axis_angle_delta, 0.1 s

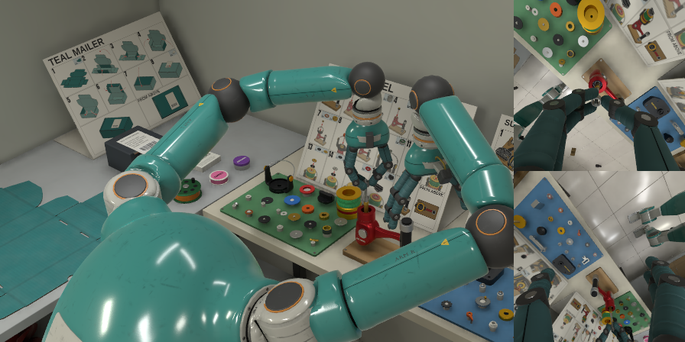R 482 -156 254, 1 0 -100, -90 43 0, 126, tips 0 -75 146, 12 74 147, -12 74 147. L 566 80 179, 0 0 -100, 79 -61 0, 3, tips 0 10 145, 12 -9 146, -12 -11 146. Base. Camera -537 -1011 1153, 51 69 -52, 77 -63 -8

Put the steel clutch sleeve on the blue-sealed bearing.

right position: 0.0 0.0 0.0
left position: 0.0 0.0 -2.6; rotation: 0.06 -0.99 -0.09 0.1; gripper: 0.0; thumb: 0.0 -0.5 -0.2; index: 0.0 0.2 -0.1; middle: 0.0 0.6 -0.2
base: 0.0 0.0 0.0
